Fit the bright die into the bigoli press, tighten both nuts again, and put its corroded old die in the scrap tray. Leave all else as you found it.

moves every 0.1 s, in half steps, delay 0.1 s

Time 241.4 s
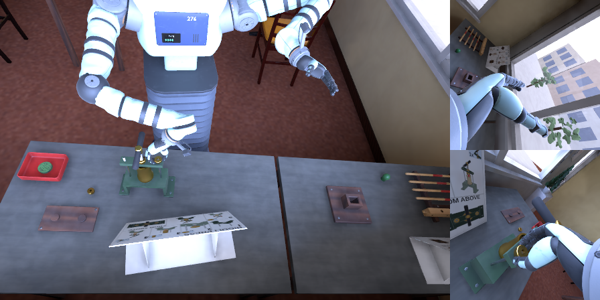C556 R467714374500600500401500484020t513522604i520554605m506554606e421650396 L586619392489483402408465517081t513510603i518411604m503411605e604599497

R497498500499602498500
R498496501499602498500
R497496502500602500500
R497498500500600500500
R497498500500602500500
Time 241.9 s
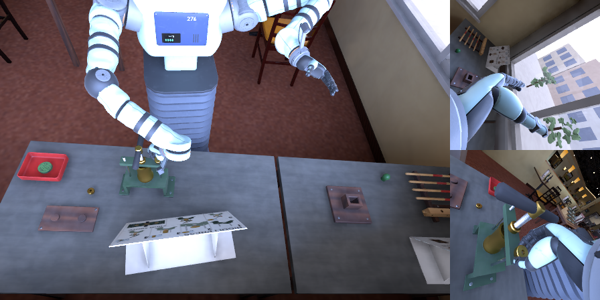C556 R467714374499600500431499572020t513522604i520554605m506555606e429643395 L586619392489483402408465517081t513510603i518411604m503411605e604599497

R497498502499602498500
R498498501499602498500e437520502
R497498500499602498500
R496498501499602498500e413528513
R496498501499602498500
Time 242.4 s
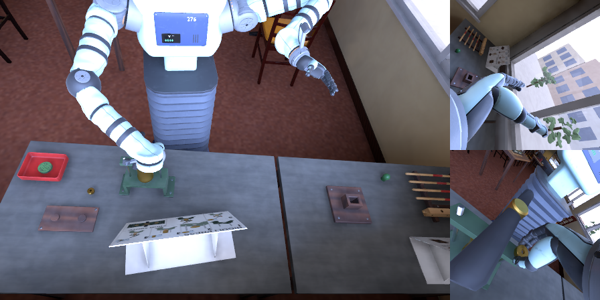C556 R467714374499600500521500598020t513523604i520555605m506555606e416646395 L586619392489483402408465517081t513510603i518411604m503411605e604600497

R497498500500602497500
R497498500500602497500t501517495m499489495
R497498500499604498500e415484525
R496498501497602500500
R494500499497602500500
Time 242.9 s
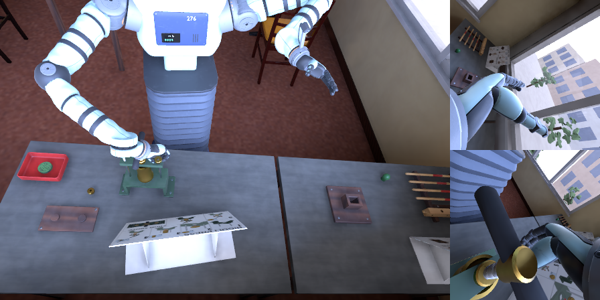C556 R467714375499600501593501537020t513523604i520555605m505555605e392647401 L586619392489483402408465517081t513510603i518411604m503411605e604599497

R496500498499596498500
R496498501499584498500
R495498504499576498500e482506512
R498500504499582498500e474568528
R496500501497596500500
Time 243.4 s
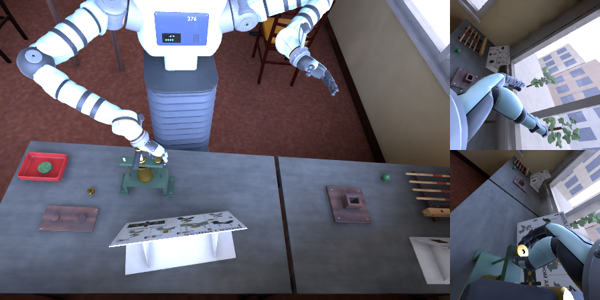C556 R467714375499600502589502455020t513523604i520555605m505555605e382640404 L587619392489483402408465517081t513510603i518411604m503411605e604599497

R494498499496604498500
R496498501494604499500
R497498500496604501500t499517495
R497498500498602501500
R496498501497590502500
